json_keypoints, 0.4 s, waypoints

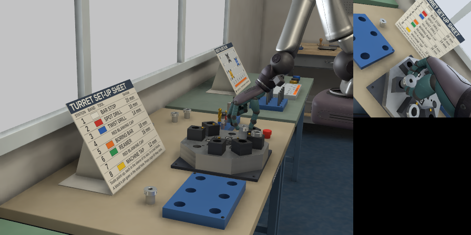R 326 298 164, 0 0 -100, 87 50 0, 29, tips 15 24 124, 25 68 125, 6 69 125, -10 42 56, -22 41 51. Base. Camera -185 1636 590, 48 -83 -27, -86 -50 2
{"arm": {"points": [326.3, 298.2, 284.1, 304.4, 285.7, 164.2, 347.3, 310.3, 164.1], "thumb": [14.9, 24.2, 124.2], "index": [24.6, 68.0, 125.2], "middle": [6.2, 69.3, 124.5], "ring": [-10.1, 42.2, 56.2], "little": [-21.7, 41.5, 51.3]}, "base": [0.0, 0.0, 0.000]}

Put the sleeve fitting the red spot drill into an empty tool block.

{"arm": {"points": [324.5, 297.2, 280.1, 309.0, 288.3, 160.2, 339.2, 305.6, 160.1], "thumb": [17.8, 51.6, 115.3], "index": [22.0, 54.2, 121.2], "middle": [5.7, 57.3, 120.0], "ring": [-10.2, 42.4, 55.9], "little": [-21.0, 40.6, 52.0]}, "base": [-0.3, 0.3, 0.000]}
